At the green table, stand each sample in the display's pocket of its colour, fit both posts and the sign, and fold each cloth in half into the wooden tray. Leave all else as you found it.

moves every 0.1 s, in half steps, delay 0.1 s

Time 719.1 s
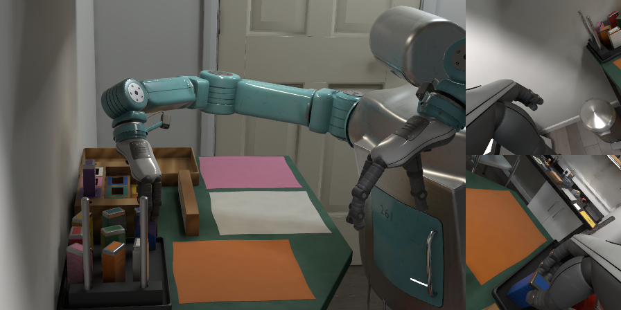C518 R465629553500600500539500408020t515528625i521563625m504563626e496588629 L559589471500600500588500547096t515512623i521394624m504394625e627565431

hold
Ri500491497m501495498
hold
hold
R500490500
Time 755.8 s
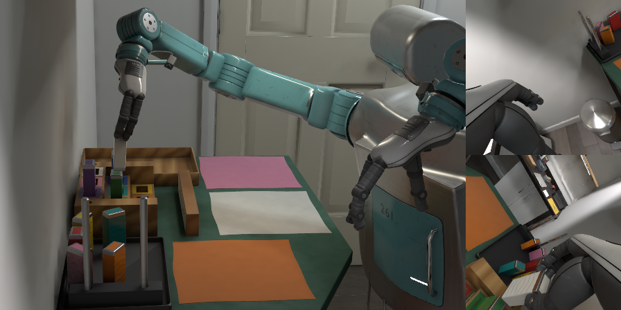C518 R450596579475596488519493402033t515522624i521570626m504571625e504583645 L559589471500600500588500547096t515512623i521394624m504394625e627565431

R476498561
R474498561
R470500559e502492501
R467502557e500488496
R464502554
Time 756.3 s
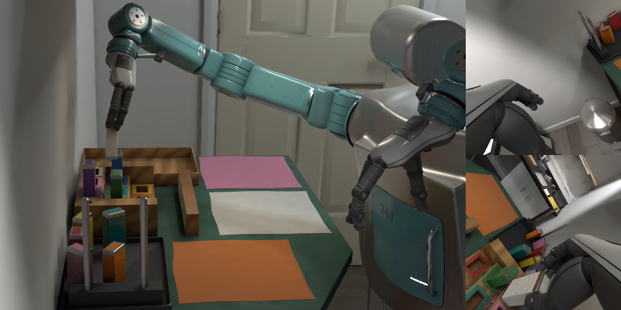C518 R443596595476596488519492402033t515522624i521570626m504571625e505582647 L559589471500600500588500547096t515512623i521394624m504394625e627565431

R461502551
R455502548
R454506546
R464522539
R473536528
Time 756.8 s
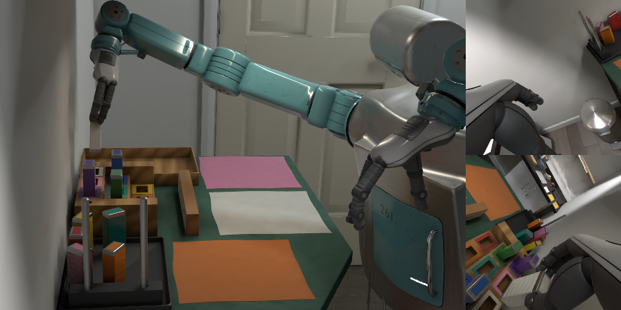C518 R432598608476596487519492402033t515522624i521570626m504571625e501578638 L559589471500600500588500547096t515512623i521394624m504394625e627565431

R485544515
R494544504
R499536502
R500524500
R500512500
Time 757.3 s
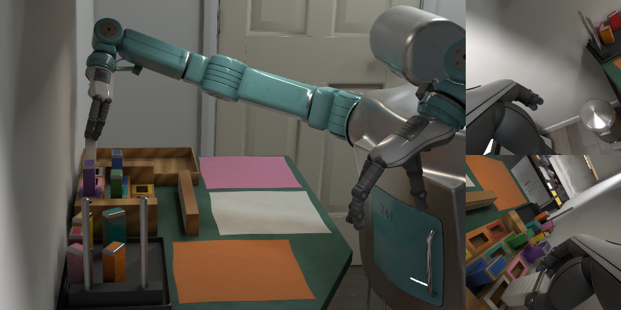C518 R429608611476596488519493402033t515522624i521570626m504571625e499582637 L559589471500600500588500547096t515512623i521394624m504394625e627565431

hold
hold
hold
R500500500501502498500
R501502498504506495500
R501506498505508493500
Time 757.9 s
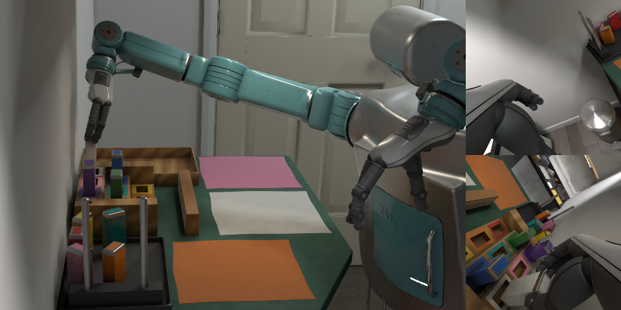C518 R429609611477597489518493402033t515522624i521570626m504571625e500583637 L559589471500600500588500547096t515512623i521394624m504394625e627565431

R502508501
R502510501
R500510500
R500510500
R500510500
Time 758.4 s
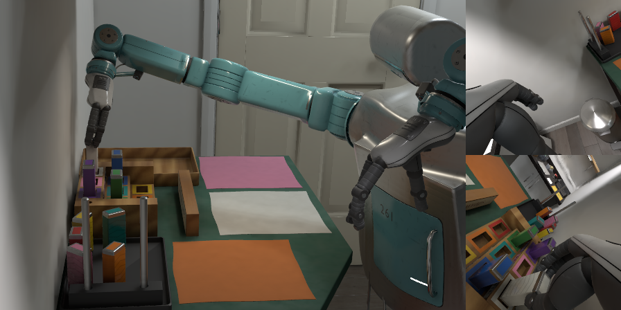C518 R430612611479597492515495401033t515522624i521570626m504571625e500584638 L559589471500600500588500547096t515512623i521394624m504394625e627565431

R500512500
R500512500
R500510500
R500510500
R500510500
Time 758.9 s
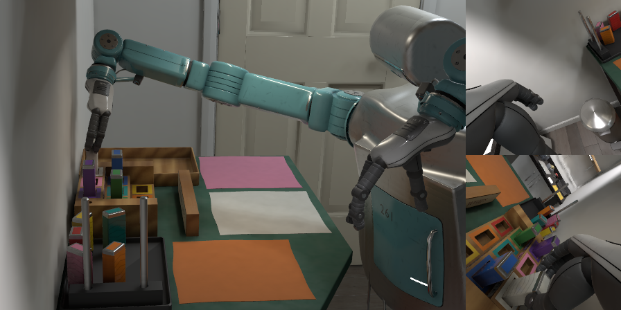C518 R430615611479597492515495401033t515522624i521570626m504571625e500586639 L559589471500600500588500547096t515512623i521394624m504394625e627565431

R500510500
R500506500
R500498500
hold
hold
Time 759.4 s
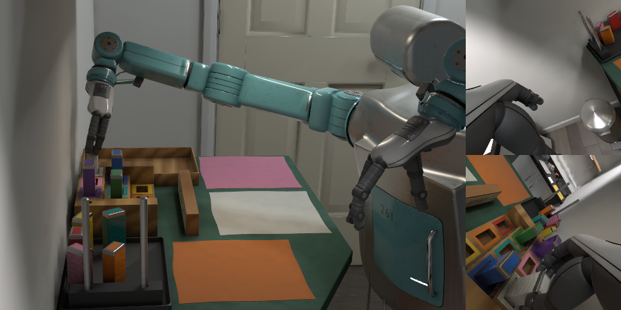C518 R430616611479597492515495401033t515523624i521570626m504571625e500586640 L559589471500600500588500547096t515512623i521394624m504394625e627565431

R500500500
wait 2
Rt500509498i500493498m500497499
Rt500502500i500498500m500499500
Rt500499500i500501500m500501500
Rt500499500i500502500m500502500
Rt500499500i500502500m500502500
Rt500498500i500503500m500503500
Rt500496500i500505500m500505500
Rm500503500
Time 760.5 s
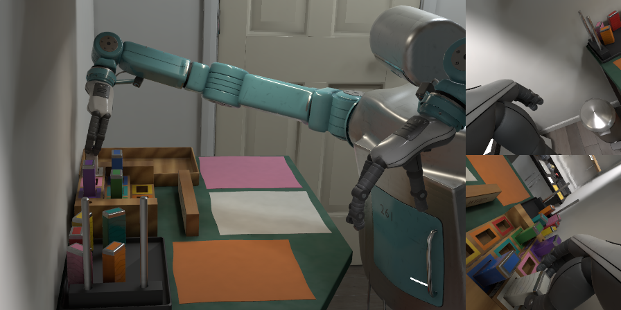C518 R430616611479597492515495401039t515520624i522573626m504574625e500586640 L559589471500600500588500547096t515512623i521394624m504394625e627565431

Rm500502500
hold
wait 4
R500498500
R500494500
R500486500
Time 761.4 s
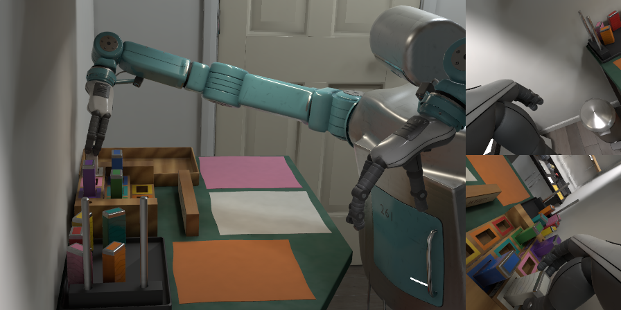C518 R430616611479597492515495401046t515517624i522577626m504577625e500586640 L559589471500600500588500547096t515512623i521394624m504394625e627565431

R500476500
R500468500
R500460500
R500462500
R501476498
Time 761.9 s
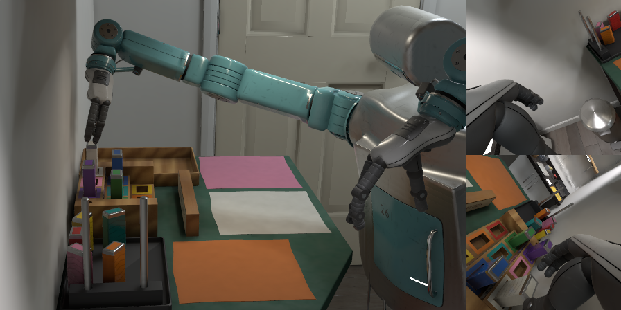C518 R430608611478597491515494401046t515517624i522577626m504577625e499582637 L559589471500600500588500547096t515512623i521394624m504394625e627565431

hold
hold
R501500492500502500500i500499500m500499500
R507500479500504500500
R511500465500506500500
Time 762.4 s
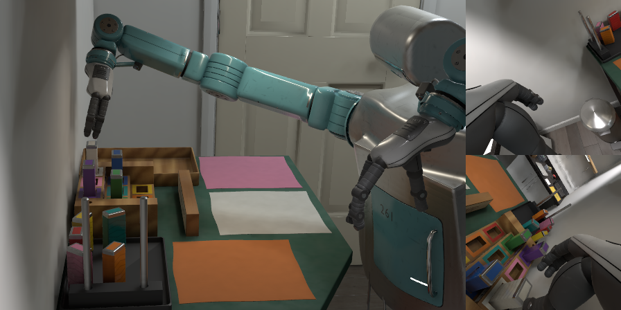C518 R430606610478597492514495401046t515517624i522577626m504577625e499581636 L559589471500600500588500547096t515512623i521394624m504394625e627565431

R513500455500508500500
R517500446500508500500
R519500441500510500500
R520500439500510500500
R519498441498510499500e508500512
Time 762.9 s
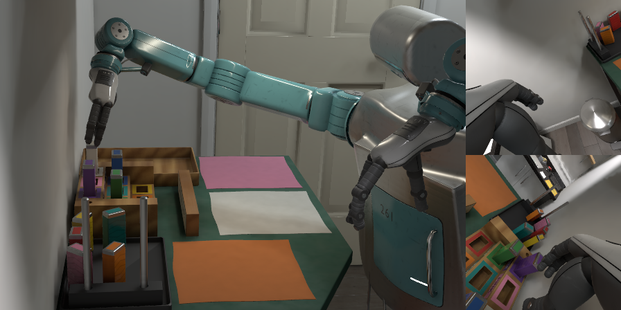C518 R434606596478597495506496400045t515516624i522577626m504576625e502585642 L559589471500600500588500547096t515512623i521394624m504394625e627565431

R517500440498510499500
R517500440497512501500
R516502437497510501500
R514504438498510499500
R507506438498510499500
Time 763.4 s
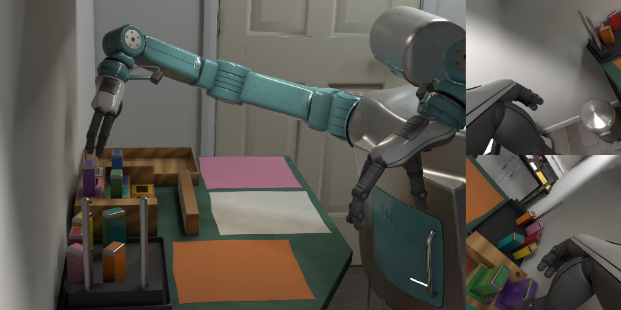C518 R438606580477597496496495400045t515516624i522577626m504576625e502586643 L559589471500600500588500547096t515512623i521394624m504394625e627565431

R505506437498510499500
R505508437497510501500
R503510438497510501500
R500512439496510500500
R500512439496510498500
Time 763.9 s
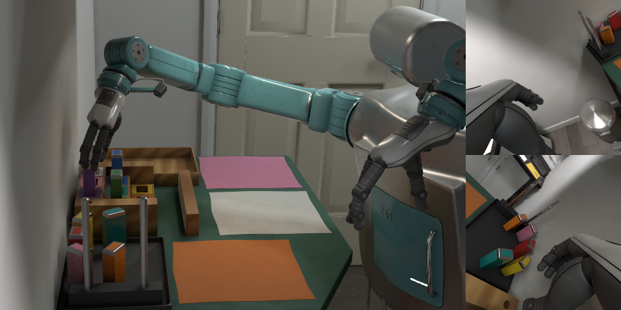C518 R440608563477597496486493401045t515516624i522577626m504576625e499586637 L559589471500600500588500547096t515512623i521394624m504394625e627565431

R501514437498508499500e491496470
R500514439497510501500
R499520443496510500500
R499530447496508500500
R497538466
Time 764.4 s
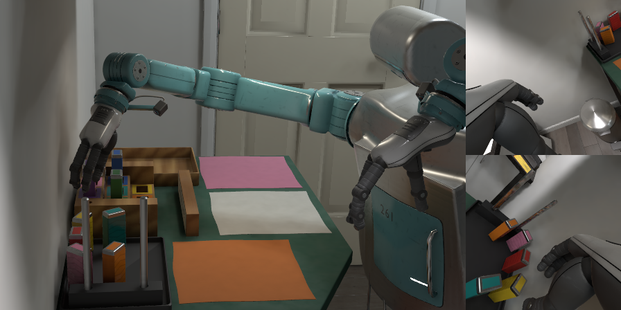C518 R440613547478597495478490403045t515516624i522577626m504576625e496586628 L559589471500600500588500547096t515512623i521394624m504394625e627565431

R496538483500502500500
R497532497
R498522499
hold
R500504500
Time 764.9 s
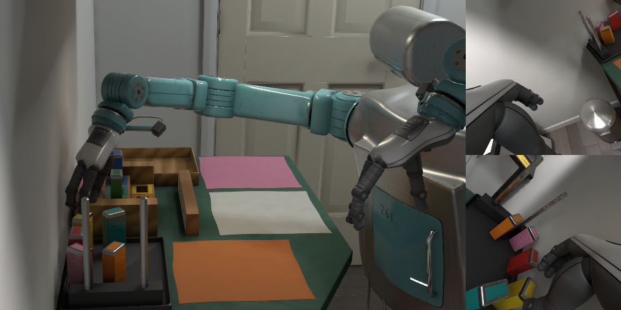C518 R439621544478597496476490403045t515516624i522577626m504576625e495590626 L559589471500600500588500547096t515512623i521394624m504394625e627565431

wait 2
R498502499t500502500i500499500m500499500
R497504501t501504500i499497500
R497508501t500502500i500499500
R496512500
R496516498
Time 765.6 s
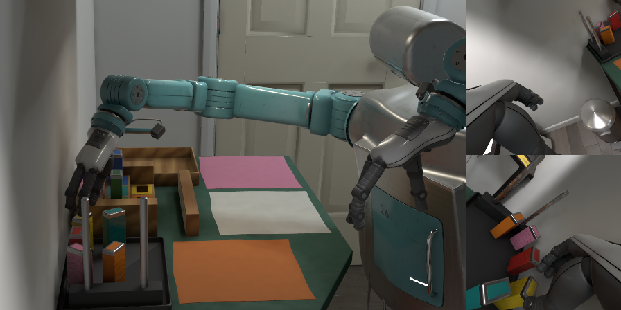C518 R439622544478597496476490403041t515519624i521575626m504576625e495590626 L559589471500600500588500547096t515512623i521394624m504394625e627565431

R498516499
R500518500
R500518500
R500514500
R500512500
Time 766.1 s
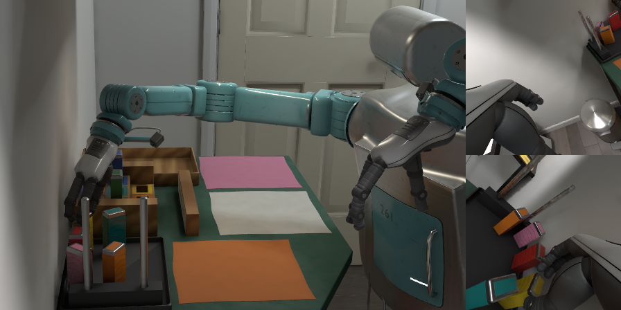C518 R438626544478597496476490403042t515519624i521575626m504576625e495592626 L559589471500600500588500547096t515512623i521394624m504394625e627565431

R500510500
R500508500
hold
hold
hold
